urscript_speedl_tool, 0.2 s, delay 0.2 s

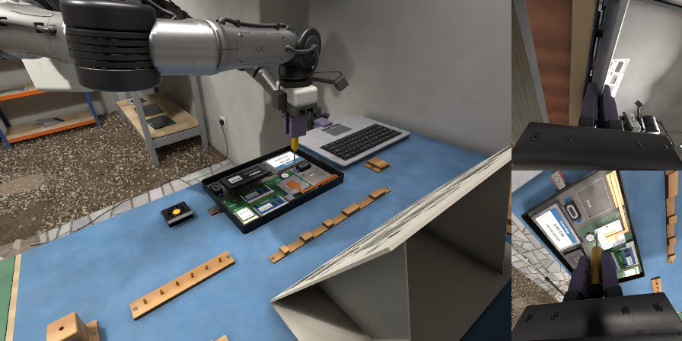R 74 261 574, 0 100 0, 34 0 -94, 16. L 219 394 877, 55 0 -83, 0 -100 0, 5. Base. Camera 406, -4 54 84, 100 7 0

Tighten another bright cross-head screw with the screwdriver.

speedl(in_tool([0.000, -0.006, 0.002, 0.01, 0.00, -2.24]), a=5) # right
rq_move(255) # right
speedl(in_tool([0.000, 0.000, 0.000, 0.00, 0.00, 0.00]), a=5) # left
rq_move(255) # left
set_base([0.000, 0.000, 0.00])
